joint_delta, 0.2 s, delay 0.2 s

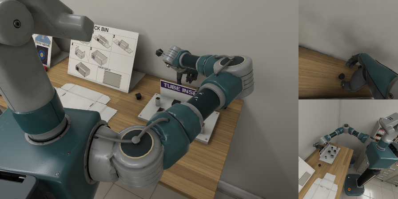R joints 96 39 -112 82 -122 67 -90, 676 -236 928, 0 0 -100, 81 -59 0, 50, tips 15 14 124, 23 79 126, 6 79 125, -10 41 66, -22 39 60. Torso joints 702. Base. Camera -167 -248 1567, 73 17 -66, 19 -98 -4

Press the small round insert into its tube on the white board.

R469500491499472479527483t500508500i500489500m501491500r500500499l501500500 B500500500
